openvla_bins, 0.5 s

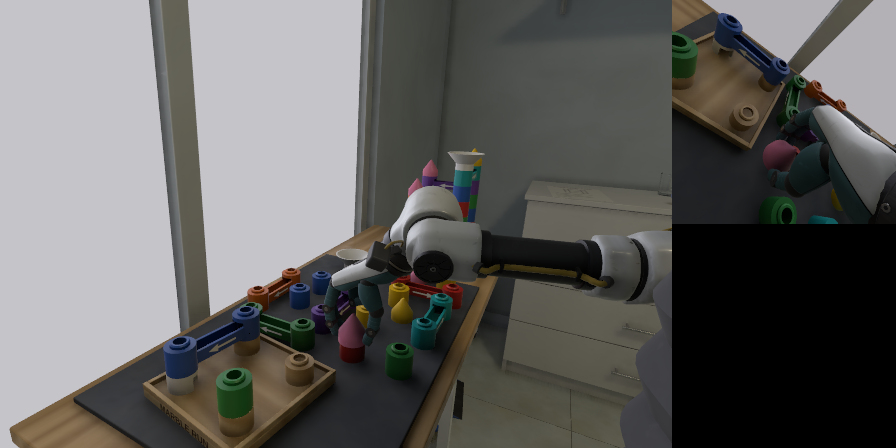R 26 166 607, -3 96 27, -80 -18 57, 37, tips 15 20 124, 24 72 125, 7 73 125, -10 43 56, -22 42 51. Base. Camera 410, 2 -96 -27

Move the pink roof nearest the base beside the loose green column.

137 144 117 127 134 129 58 128 128 128 128 128 128 128 128 128 128 128 128 128 128 128 128 128 128
